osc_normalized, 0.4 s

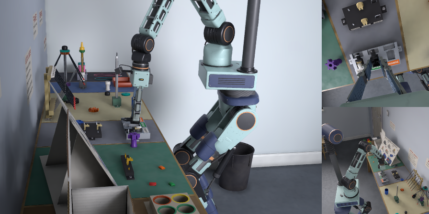R 395 333 809, 8 1 -100, 17 -99 0, 27. Base. Camera 365 1881 1322, -4 -95 -30, -100 3 4

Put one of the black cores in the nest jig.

[-0.003, 0.000, -0.014, 0.000, 0.000, 0.000, 0.75, 0.000, 0.000, 0.000]
